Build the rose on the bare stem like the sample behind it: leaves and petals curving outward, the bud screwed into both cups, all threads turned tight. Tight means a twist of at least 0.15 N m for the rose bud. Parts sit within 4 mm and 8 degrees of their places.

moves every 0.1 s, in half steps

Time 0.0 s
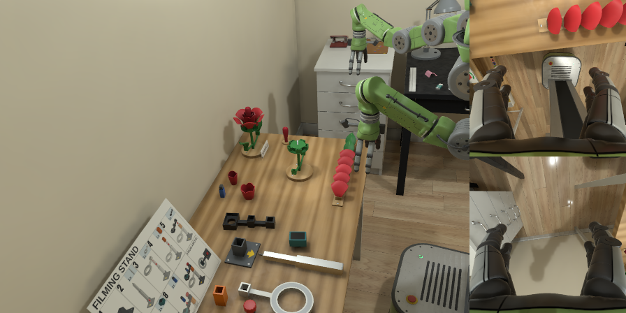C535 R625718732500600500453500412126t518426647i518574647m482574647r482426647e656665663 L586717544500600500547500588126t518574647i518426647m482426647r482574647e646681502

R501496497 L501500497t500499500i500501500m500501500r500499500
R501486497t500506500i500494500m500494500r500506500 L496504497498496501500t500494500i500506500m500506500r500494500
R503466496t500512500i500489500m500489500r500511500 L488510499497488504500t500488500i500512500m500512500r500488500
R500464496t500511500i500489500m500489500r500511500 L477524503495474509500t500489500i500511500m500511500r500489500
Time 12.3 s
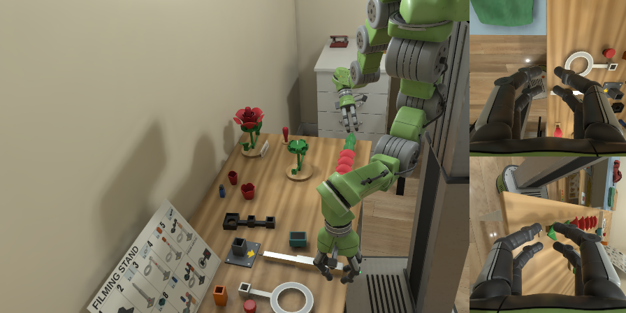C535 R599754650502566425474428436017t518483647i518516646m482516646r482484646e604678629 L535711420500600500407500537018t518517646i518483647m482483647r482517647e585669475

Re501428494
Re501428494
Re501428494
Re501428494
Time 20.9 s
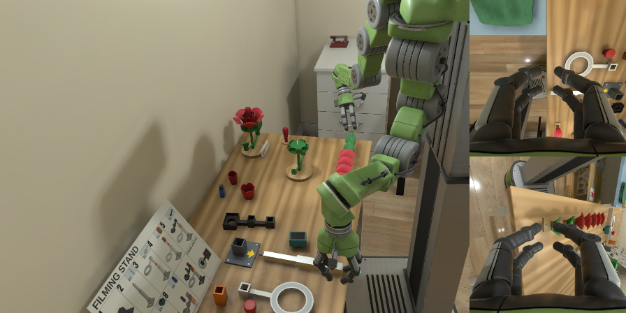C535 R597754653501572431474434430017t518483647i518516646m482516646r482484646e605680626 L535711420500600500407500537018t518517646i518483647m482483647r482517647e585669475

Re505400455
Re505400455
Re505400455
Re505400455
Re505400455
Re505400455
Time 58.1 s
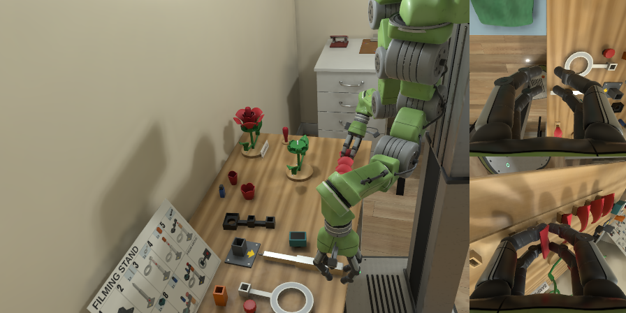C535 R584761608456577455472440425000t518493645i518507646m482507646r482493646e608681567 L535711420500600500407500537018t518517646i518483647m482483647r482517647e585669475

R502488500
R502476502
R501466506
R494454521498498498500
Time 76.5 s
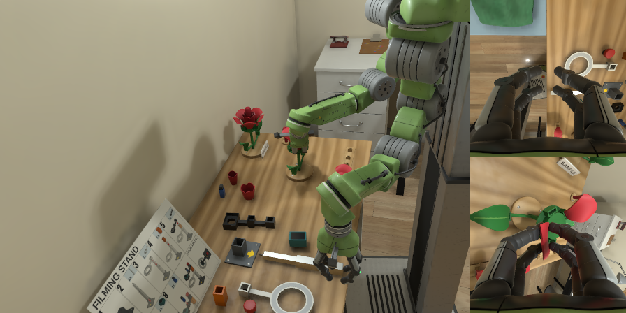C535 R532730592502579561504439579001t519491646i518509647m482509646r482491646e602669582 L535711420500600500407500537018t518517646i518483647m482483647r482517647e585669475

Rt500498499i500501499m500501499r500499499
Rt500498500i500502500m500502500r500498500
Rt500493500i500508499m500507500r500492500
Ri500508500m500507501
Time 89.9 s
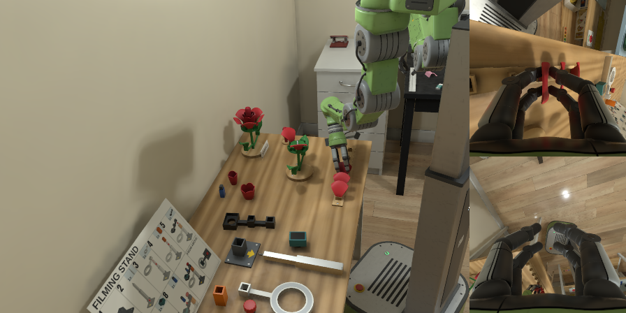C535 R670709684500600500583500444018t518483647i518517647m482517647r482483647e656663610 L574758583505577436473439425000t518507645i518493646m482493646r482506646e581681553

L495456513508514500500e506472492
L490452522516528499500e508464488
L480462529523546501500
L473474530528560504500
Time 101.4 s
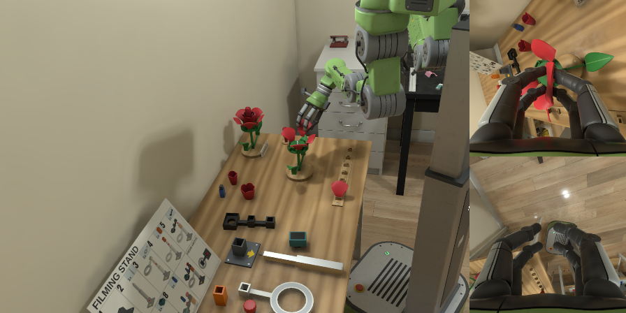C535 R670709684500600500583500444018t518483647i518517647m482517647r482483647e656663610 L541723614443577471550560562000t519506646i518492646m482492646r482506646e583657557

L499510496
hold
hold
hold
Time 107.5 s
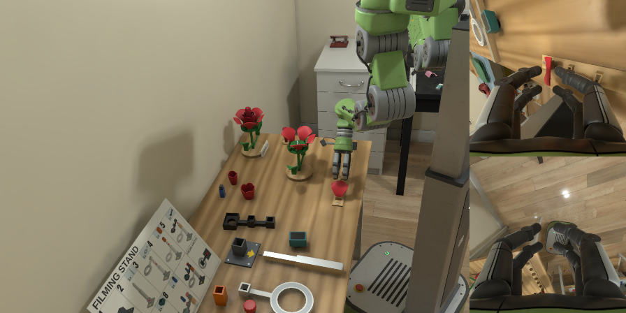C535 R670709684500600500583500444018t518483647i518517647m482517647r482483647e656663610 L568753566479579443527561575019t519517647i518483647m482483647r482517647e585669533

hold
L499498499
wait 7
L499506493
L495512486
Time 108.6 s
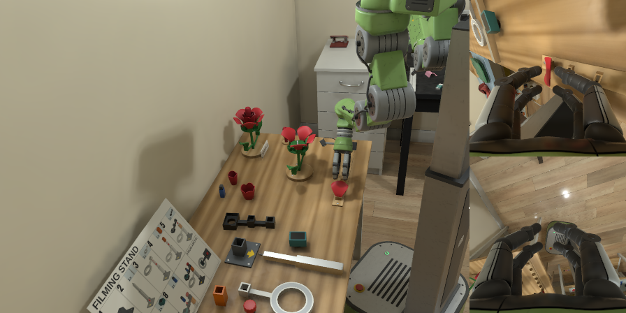C535 R670709684500600500583500444018t518483647i518517647m482517647r482483647e656663610 L568753566479579443527561575019t519517647i518483647m482483647r482517647e585669532

L491522476
L490530468
L489532467
L491524476t499497500i500503500m500503500r500497500
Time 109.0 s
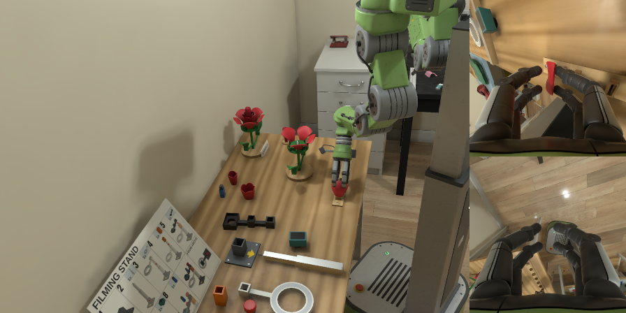C535 R670709684500600500583500444018t518483647i518517647m482517647r482483647e656663610 L566759560479579443527561574019t519517647i518483647m482483647r482517647e585672529

L495516483t499495500i500505500m500505500r500495500
L496512487t500495500i500505500m500505500r500495500
Lt500495500i500505500m500505500r500495500
Lt500495500i500505500m500505500r500495500
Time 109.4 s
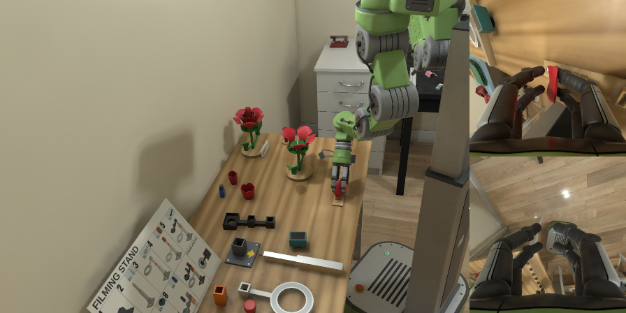C535 R670709684500600500583500444018t518483647i518517647m482517647r482483647e656663610 L565762558479579443527561575008t518512647i518488647m482488647r482512647e585673527

Lt500495500i500505500m500505500r500495500
Lt500495500i500505500m500505500r500495500
Lt500496498i500506497m500506497r500494497
Lt500488493i500519490m500519490r500482490
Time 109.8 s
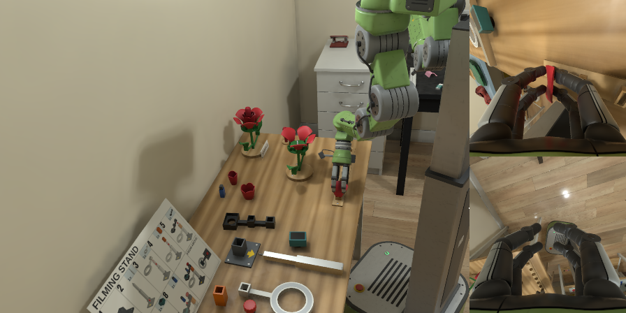C535 R670709684500600500583500444018t518483647i518517647m482517647r482483647e656663610 L565762558479579443527561575000t518508647i518491647m482492647r482508647e585673527

Lt500480488i500530482m500529482r500471482
Lt500478487i500532480m500532480r500468480
Lm500531480r500469480
Li500531480
hold
L500494500
L500486500
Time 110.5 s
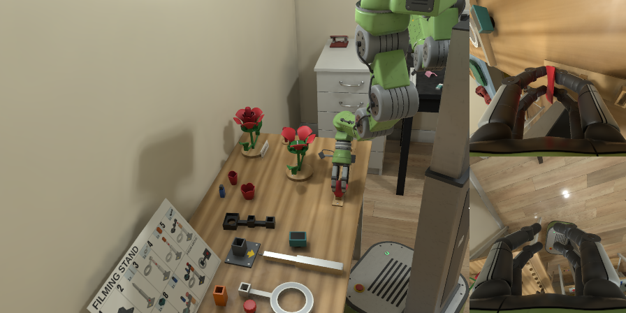C535 R670709684500600500583500444018t518483647i518517647m482517647r482483647e656663610 L565761558479579443527561575000t518507646i518493646m482493646r482507646e585673527

L500476500
L503464503
L509454519504490507500
L519448536509478516500
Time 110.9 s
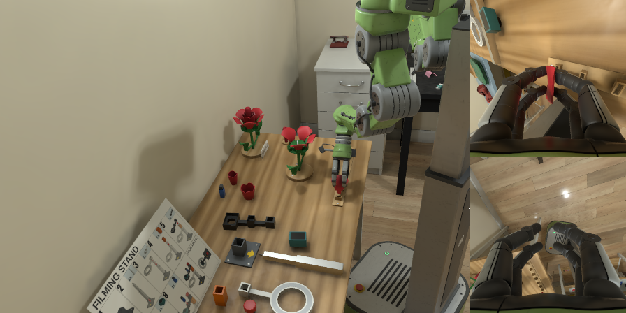C535 R670709684500600500583500444018t518483647i518517647m482517647r482483647e656663610 L566754560479580444524560576000t518507646i518493646m482493646r482507646e585670526

L528456555514462528500
L534466567519448536500
L536472573524442538500
L535470577525442537500
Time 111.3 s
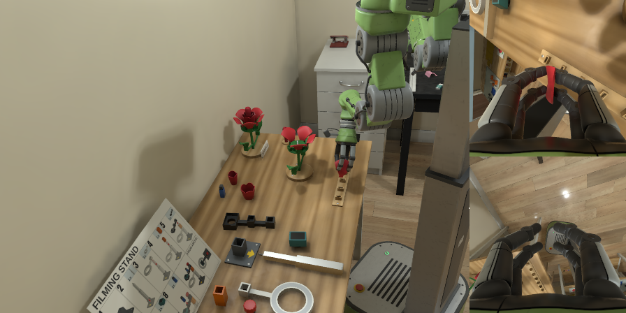C535 R670709684500600500583500444018t518483647i518517647m482517647r482483647e656663610 L573747573478582448483550585000t518507646i518493646m482493646r482507646e585669533

L526458582527442535500
L514446584530446530500
L497434583527456521500
L481428577525466513500
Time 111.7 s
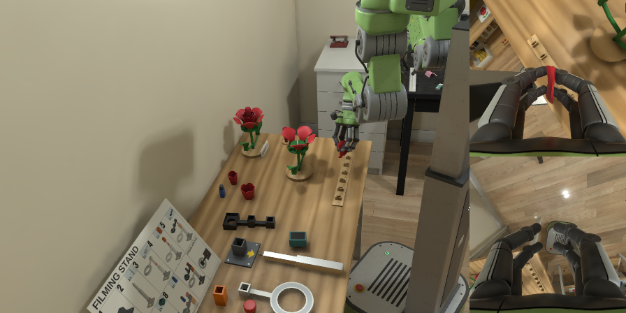C535 R670709684500600500583500444018t518483647i518517647m482517647r482483647e656663610 L576736591478587456443525578000t518507646i518493646m482493646r482507646e586668543

L467422571522478507500
L456420564521488502500
L448420558520492498500
L441422554520492495500
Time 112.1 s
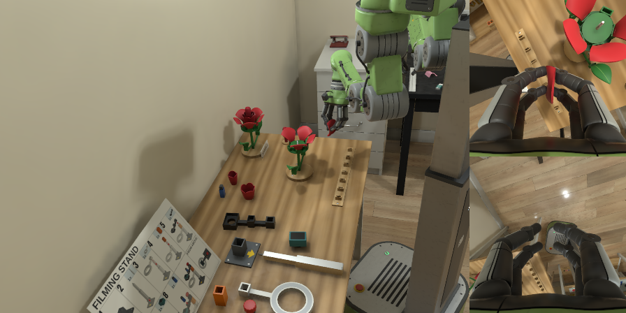C535 R670709684500600500583500444018t518483647i518517647m482517647r482483647e656663610 L567720606481593468433512573000t518507646i518493646m482493646r482507646e584661549

L429430543523482490500
L416440530529470484500e463478507
L407462511529454476500e455488495
L407486493528444469500
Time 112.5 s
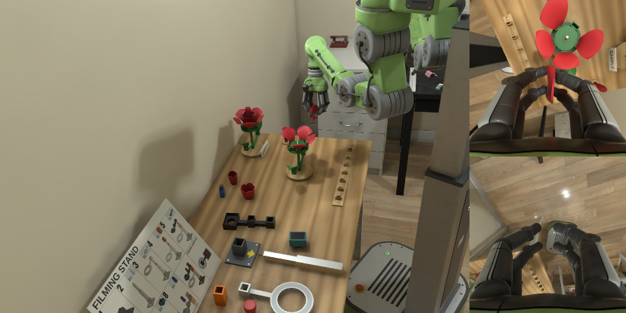C535 R670709684500600500583500444018t518483647i518517647m482517647r482483647e656663610 L551708614498599484420508559000t518507646i518493646m482493646r482507646e576657552

L413508476522438464500
L421518466515438462500
L427528461508438458500
L430534458504440456500
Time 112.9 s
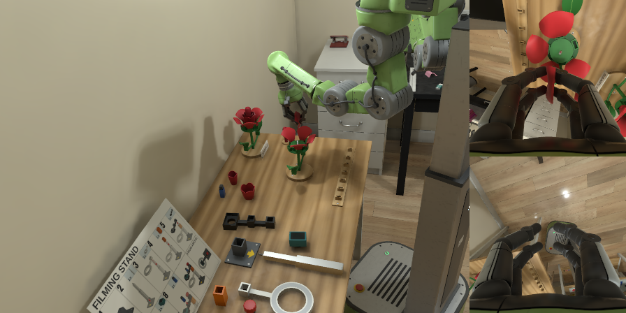C535 R670709684500600500583500444018t518483647i518517647m482517647r482483647e656663610 L535711609530595501406529520000t518507646i518493646m482493646r482507646e565662549

L428536457497442455500
L433536459492446456500
L452540468492458464500
L476544479494472476500
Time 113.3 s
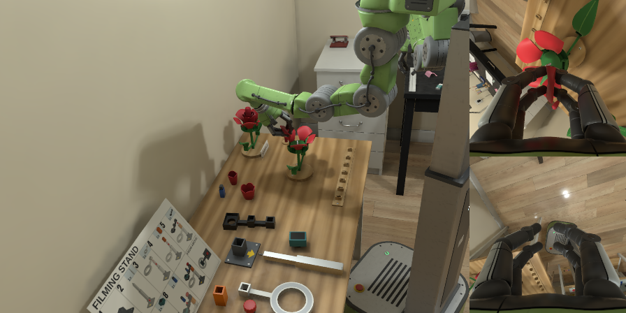C535 R669709684500600500583500444018t518483647i518517647m482517647r482483647e656663610 L522719602556582514420557484000t518507646i518493646m482493646r482507646e550664549

L493534490498486489500
L504520496
L507508499
hold
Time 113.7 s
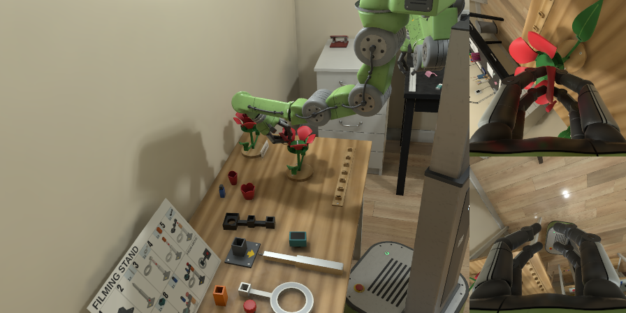C535 R670709684500600500583500444018t518483647i518517647m482517647r482483647e656663610 L521724601559579517424561479000t518507646i518493646m482493646r482507646e548667548

L501500499
hold
hold
hold
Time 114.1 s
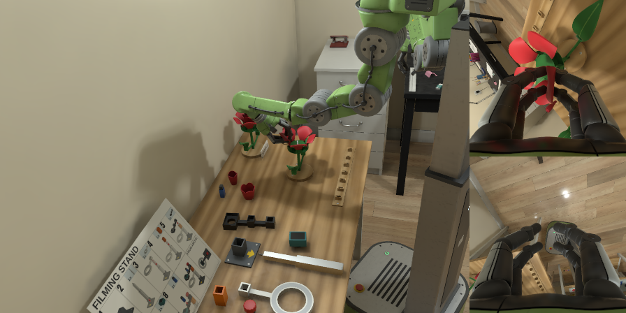C535 R669709684501600500583500444018t518483647i518517647m482517647r482483647e656663610 L521724601559579516424561479000t518507646i518493646m482493646r482507646e549667548

hold
hold
hold
hold
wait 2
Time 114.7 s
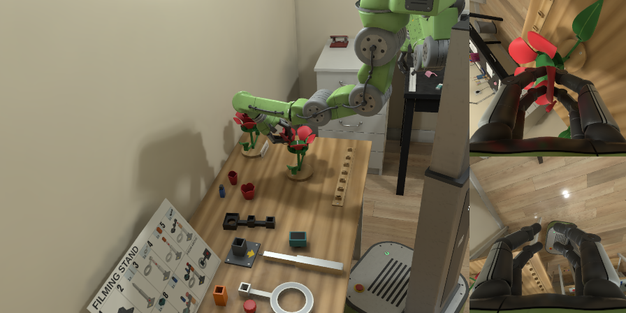C535 R670709684500600500583500444018t518483647i518517647m482517647r482483647e656663610 L521724601559579516424561479000t518507646i518493646m482493646r482507646e549667548

L503502497499500501500
L504506499497502503500
L503512500
L501514499
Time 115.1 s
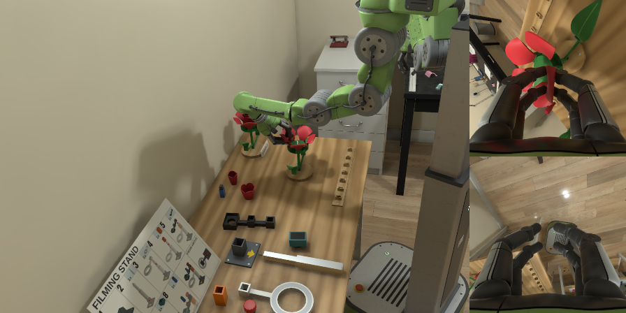C535 R670709684500600500583500444018t518483647i518517647m482517647r482483647e656663610 L522726601558580515423560479000t518507646i518493646m482493646r482507646e549667549

L501516499
L501516499
L501512499
L500508497
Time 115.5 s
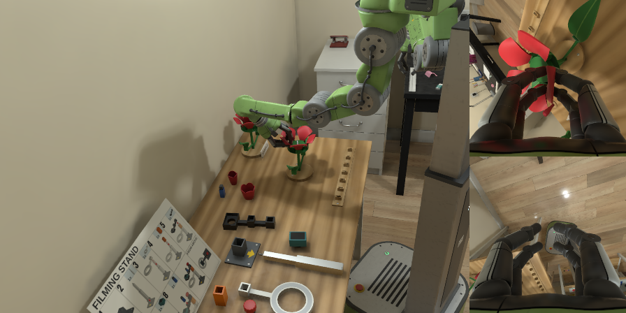C535 R669709684500600500583500444018t518483647i518517647m482517647r482483647e656663610 L522730601558580515423560479000t518507646i518493646m482493646r482507646e549669549

L500504497
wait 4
Lt500489495i500517492m500517492r500484492
Lt500501500i500501500m500501500r500499500
Li500499500m500499500r500501500
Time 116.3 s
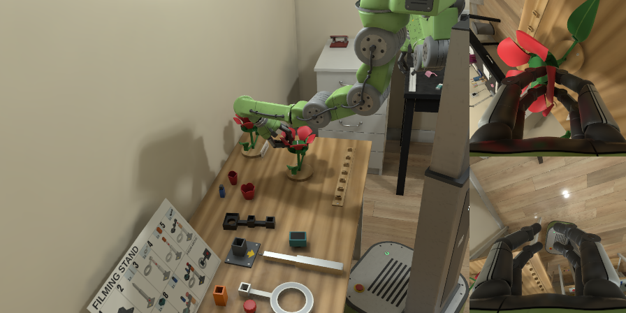C535 R670709684500600500583500444018t518483647i518517647m482517647r482483647e656663610 L522730601558580515423560479000t519508646i518492646m482492646r482508646e549669549

Lt500501500i500499500m500499500r500501500
Lt500501499i500499499m500499499r500501499
Lt500502499i500498499m500498499r500502499
Lt500508500i500493500m500493500r500508500
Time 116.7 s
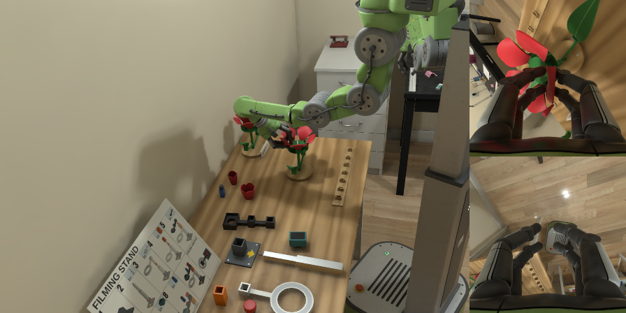C535 R670709684500600500583500444018t518483647i518517647m482517647r482483647e656663610 L522730601558580515423560479005t519510646i518489646m482489646r482510646e549669549

Li500493501
Lt500505501
hold
hold
L501498499
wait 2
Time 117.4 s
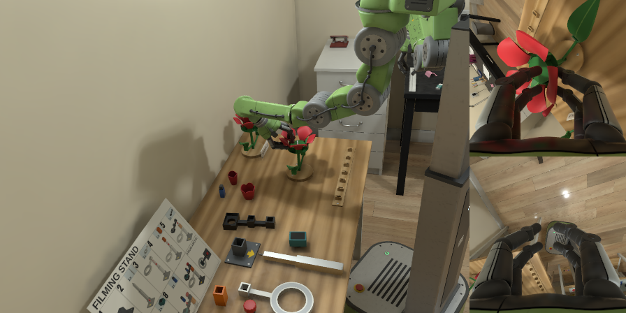C535 R670709684500600500583500444018t518483647i518517647m482517647r482483647e656663610 L522730601558580515423560479018t519517647i518483647m482483646r482517646e549669549

L497494497
L492486494
L479474492
L468466489500502503500t500503500i500497500m500497500r500503500
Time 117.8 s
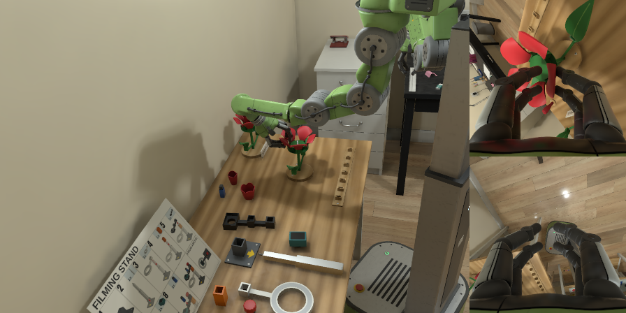C535 R670709684500600500583500444018t518483647i518517647m482517647r482483647e656663610 L519726600558580515423560479018t519517647i518483647m482483646r482517646e547667549

L448456485495512510500t500508500i500491500m500491500r500509500
L430456482492522518500t500513500i500486500m500486500r500514500
L413476482491522517500t500516500i500483500m500483500r500517500
L406506483491516511500r500512500
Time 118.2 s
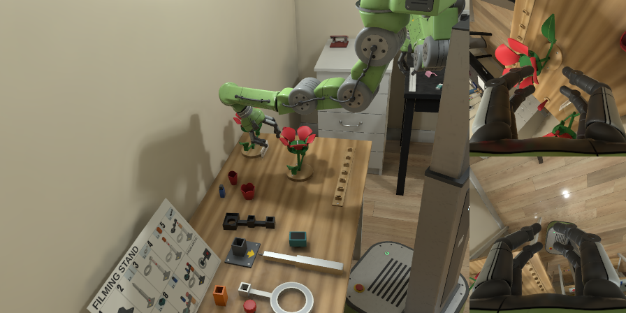C535 R670709684500600500583500444018t518483647i518517647m482517647r482483647e656663610 L503721597551586504415551487049t519533647i518468647m482468647r482532646e538657553

L410528482493510507500
L419540479497504506500
L434552468499500514500e457488501
L447564456501502528500
